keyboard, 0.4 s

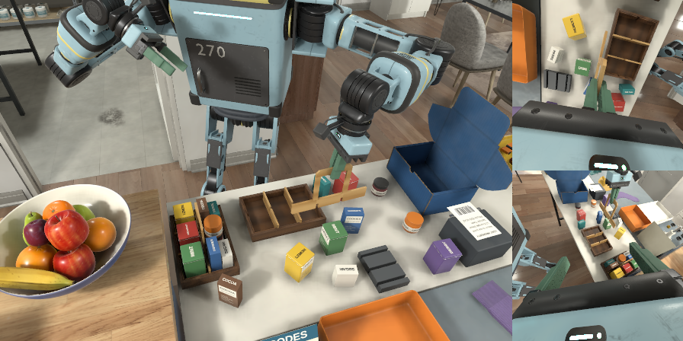R -190 392 792, 76 58 -28, -5 -38 -92, 110. L 190 550 592, -13 99 -5, -29 1 96, 4. Base. Camera 786, 1 68 73, 100 -1 0

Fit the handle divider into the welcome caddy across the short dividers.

L> a77 f19 w44 i1 l2 x4
